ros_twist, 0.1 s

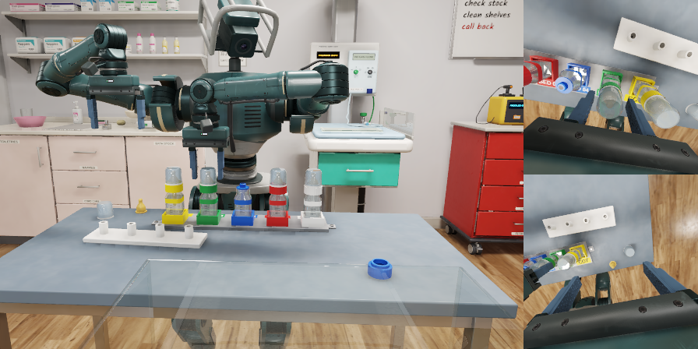R 316 -266 263, 0 1 -100, 0 -100 -1, 110. L 324 -37 138, -1 1 -100, -2 -100 -1, 56. Base. Camera 1267 150 354, -97 -5 -22, -5 100 1

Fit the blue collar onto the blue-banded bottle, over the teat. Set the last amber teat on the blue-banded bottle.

right_twist: {linear: {x: 0.000, y: 0.000, z: 0.000}, angular: {x: 0.00, y: 0.00, z: 0.00}}
right_gripper: {position: 0.110}
left_twist: {linear: {x: 0.000, y: 0.000, z: 0.140}, angular: {x: 0.00, y: 0.00, z: 0.00}}
left_gripper: {position: 0.056}
cmd_vel: {linear: {x: 0.000, y: 0.000}, angular: {z: 0.00}}
